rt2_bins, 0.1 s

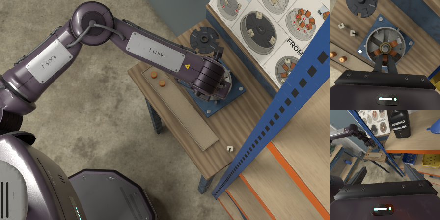R 348 -391 316, 52 69 -51, 54 -72 -43, 110. L 597 140 59, 16 13 -98, 63 -78 0, 14. Base. Camera 332 -192 1291, 9 26 -96, 89 -46 -4

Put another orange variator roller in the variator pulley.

0 128 128 128 128 128 128 0 128 128 127 128 128 128 188 128 128 128
